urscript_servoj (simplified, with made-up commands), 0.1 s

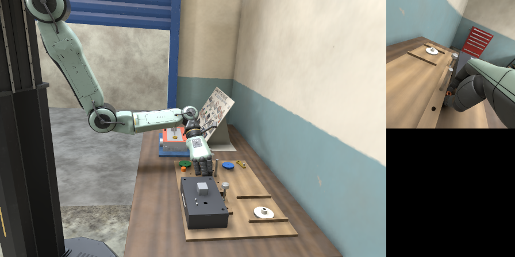R joints -29 16 81 -45 -90 103, 627 127 835, 28 -2 -96, 31 -94 11, 1, tips 19 41 149, 22 69 150, 8 52 87, -13 48 77. Torso joints 703. Base. Camera 748 -782 1343, -20 92 -32, 97 23 7
servoj([-0.5134, 0.2749, 1.4070, -0.7875, -1.5766, 1.7951])
rq_move(254)
set_thumb([0.019, 0.041, 0.149])
set_index([0.022, 0.069, 0.150])
set_middle([0.008, 0.052, 0.087])
set_ring([-0.013, 0.048, 0.077])
set_torso([0.703])
set_base([0.000, 0.000, 0.0000])

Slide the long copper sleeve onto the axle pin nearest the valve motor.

servoj([-0.5142, 0.2733, 1.4494, -0.7877, -1.6025, 1.7638])
set_thumb([0.020, 0.048, 0.147])
set_index([0.022, 0.064, 0.149])
set_middle([0.008, 0.052, 0.083])
set_ring([-0.013, 0.048, 0.074])
set_base([0.000, 0.000, 0.0001])
